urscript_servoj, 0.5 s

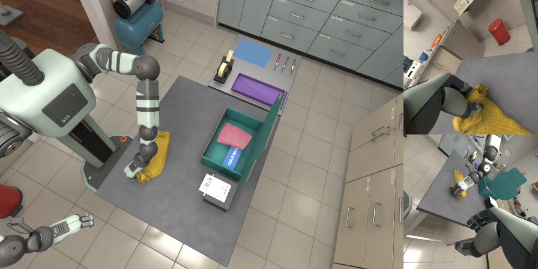R joints 155 72 32 112 52 -34 -108, 421 -300 155, 0 1 -100, 42 91 1, 40, tips 13 13 104, 17 66 105, 3 65 105, -10 66 102. L joints 112 7 43 94 7 -31 -102, 415 -48 15, 1 1 -100, 42 91 1, 8, tips 12 -22 105, 20 -43 106, 2 -42 106, -11 -39 103. Torso joints 713. Base. Camera 758 -142 929, -18 41 -89, 86 50 5
servoj([2.6992, 1.2557, 0.5671, 1.9509, 0.9082, -0.5983, -1.8776]) # right
rq_move(129) # right
set_thumb([0.013, 0.013, 0.104]) # right
set_index([0.017, 0.066, 0.105]) # right
set_middle([0.003, 0.065, 0.105]) # right
set_ring([-0.010, 0.066, 0.102]) # right
servoj([1.9544, 0.1185, 0.7574, 1.6468, 0.1264, -0.5477, -1.7827]) # left
rq_move(231) # left
set_thumb([0.012, -0.022, 0.105]) # left
set_index([0.020, -0.043, 0.106]) # left
set_middle([0.002, -0.042, 0.106]) # left
set_ring([-0.011, -0.039, 0.103]) # left
set_torso([0.713])
set_base([0.000, 0.000, 0.0000])

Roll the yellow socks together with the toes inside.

servoj([2.7007, 1.2555, 0.5681, 1.9532, 0.9087, -0.5974, -1.8750]) # right
rq_move(128) # right
servoj([1.9108, 0.2371, 0.7761, 1.6452, 0.0393, -0.6181, -1.8110]) # left
rq_move(254) # left
set_thumb([0.014, -0.046, 0.098]) # left
set_index([0.016, -0.030, 0.101]) # left
set_middle([0.004, -0.033, 0.102]) # left
set_ring([-0.011, -0.038, 0.103]) # left
set_base([0.000, 0.000, -0.0002])
